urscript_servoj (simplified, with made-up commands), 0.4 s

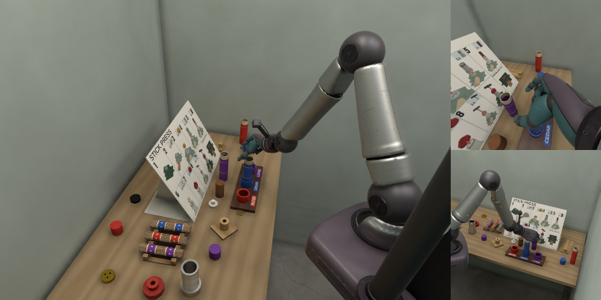R joints 5 39 12 118 12 -30 40, 596 79 160, 40 52 -76, 79 -62 0, 41, tips 15 8 124, 15 85 125, 6 43 74, -10 41 65, -21 39 60. Torso joints 716. Base. Camera -173 602 834, 70 -41 -58, -48 -88 4
servoj([0.0928, 0.6720, 0.2152, 2.0638, 0.2030, -0.5201, 0.6960])
rq_move(146)
set_thumb([0.015, 0.008, 0.124])
set_index([0.015, 0.085, 0.125])
set_middle([0.006, 0.043, 0.074])
set_ring([-0.010, 0.041, 0.065])
set_little([-0.021, 0.039, 0.060])
set_torso([0.716])
set_base([0.000, 0.000, 0.0000])

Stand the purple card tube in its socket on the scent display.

servoj([0.4515, 0.8133, 0.5217, 1.8747, -0.4165, -0.2867, 0.7696])
set_ring([-0.010, 0.040, 0.066])
